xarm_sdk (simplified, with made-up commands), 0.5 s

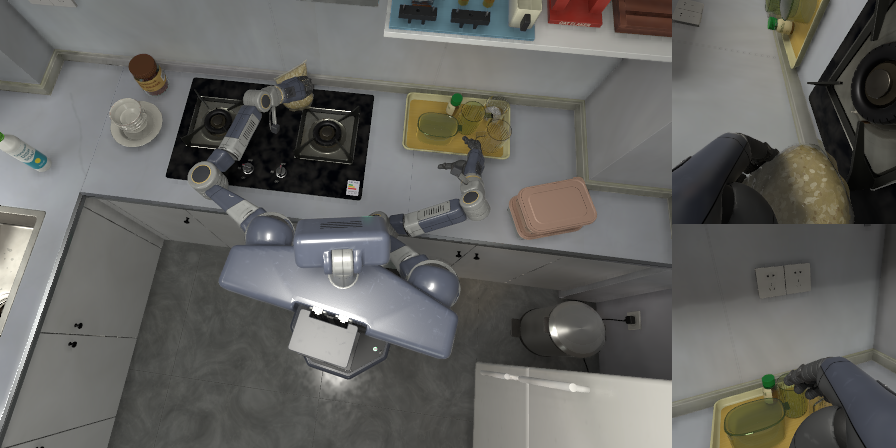R 548 -205 264, 47 57 -68, 87 -45 22, 96, tips 15 -11 124, 21 104 125, 3 104 125, -13 104 122, -28 103 103. L 676 382 173, 58 28 -76, -48 88 -5, 88, tips 18 4 125, 20 -100 126, 4 -98 125, -13 -99 121, -28 -95 107. Base. Camera -118 -63 1422, 28 12 -95, 30 -95 -3
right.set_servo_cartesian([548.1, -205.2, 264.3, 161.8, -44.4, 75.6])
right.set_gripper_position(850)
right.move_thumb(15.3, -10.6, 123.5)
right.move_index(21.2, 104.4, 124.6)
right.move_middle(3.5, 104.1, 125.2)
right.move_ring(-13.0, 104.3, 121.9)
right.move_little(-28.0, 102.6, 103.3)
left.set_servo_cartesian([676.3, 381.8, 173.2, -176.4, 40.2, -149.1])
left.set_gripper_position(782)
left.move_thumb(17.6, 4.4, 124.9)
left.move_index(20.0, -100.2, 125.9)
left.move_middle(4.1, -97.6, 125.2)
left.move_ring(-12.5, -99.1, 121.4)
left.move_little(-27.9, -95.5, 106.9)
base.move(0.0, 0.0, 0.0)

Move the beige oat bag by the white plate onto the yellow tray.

right.set_servo_cartesian([546.9, -196.2, 266.4, 161.6, -44.0, 75.8])
right.move_thumb(15.2, -10.2, 123.8)
right.move_index(21.2, 104.7, 124.8)
right.move_middle(3.6, 105.0, 125.1)
right.move_ring(-12.9, 104.4, 121.9)
right.move_little(-28.0, 102.5, 103.6)
left.set_servo_cartesian([674.9, 390.1, 171.4, -175.8, 40.1, -148.7])
left.set_gripper_position(651)
left.move_thumb(15.5, -13.0, 126.8)
left.move_index(20.2, -93.0, 127.6)
left.move_middle(4.4, -89.7, 125.0)
left.move_ring(-12.6, -96.3, 122.0)
left.move_little(-27.8, -94.8, 107.4)
base.move(7.5, -35.2, -4.1)
